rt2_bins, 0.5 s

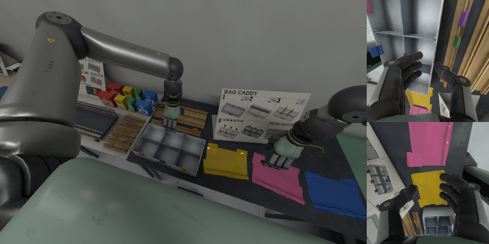R 400 -265 932, 0 0 -100, -100 0 0, 50, tips 0 -35 145, 23 33 146, 0 33 146, -23 33 146. L 451 179 879, -19 0 -98, 98 -2 -19, 24, tips 0 22 145, 23 -19 147, 0 -20 147, -23 -20 146. Base. Head 17 54. Camera 124 21 1423, 55 17 -82, 29 -96 0

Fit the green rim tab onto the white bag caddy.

0 128 128 128 128 128 128 154 128 128 128 128 128 128 128 128 128 128 128 128 175 159 105 128 126 131 205 128 128 128 128 128 128 128 128 128 128 128 128 128 128 128 128 128
